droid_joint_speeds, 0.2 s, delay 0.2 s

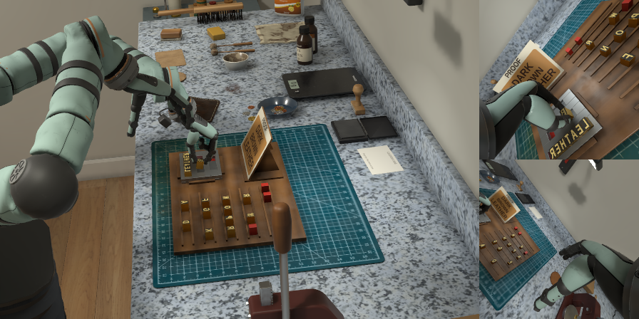R joints 115 83 -60 120 134 -115 103, 419 -206 326, 0 0 -100, 100 0 0, 81, tips 13 -10 103, 18 89 104, 3 90 105. L joints 92 56 -80 100 95 -80 82, 548 127 56, -19 4 -98, -97 16 19, 4, tips 13 -27 104, 13 -50 105, 6 -37 53. Torso joints 238. Base. Camera 260 -1457 952, 20 85 -49, 96 -27 -6

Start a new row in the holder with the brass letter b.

[0.00, 0.00, 0.00, 0.00, 0.00, 0.00, 0.00, 0.00, 0.000, 0.000, 0.000, 0.000, 0.000, 0.000, 0.000, 0.000, 0.000, -0.02, -0.01, 0.02, -0.02, -0.07, 0.05, -0.01, 1.00, 0.000, 0.000, 0.000, 0.000, 0.000, 0.000, 0.000, 0.000, 0.000, 0.000, 0.000, 0.000, 0.00]
